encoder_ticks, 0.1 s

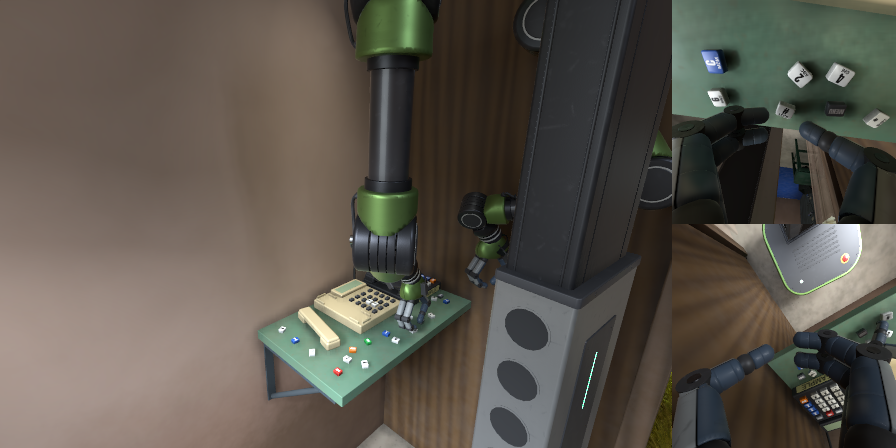R joints -18 -42 119 -31 -103 -51, 153 -255 928, 0 0 -100, 36 93 0, 18, tips 0 -18 130, 12 17 131, -12 17 130. L joints -50 -8 79 36 -47 133, 244 -69 820, -17 2 -99, 15 -99 -5, 30, tips 0 24 130, 12 -23 131, -12 -23 131. Torso joints 826. Base. Camera -318 615 1392, 77 -56 -30, -59 -81 0
1842,1573,3404,1698,871,1467,18,0,-18,130,12,17,131,-12,17,130,1482,1954,2947,2452,1516,3559,30,0,24,130,12,-23,131,-12,-23,131,826,0,0,2048

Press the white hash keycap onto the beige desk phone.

1841,1573,3404,1698,871,1467,18,0,-19,130,12,17,131,-12,17,131,1481,1954,2945,2457,1520,3557,30,0,24,130,12,-23,131,-12,-22,131,826,0,0,2048
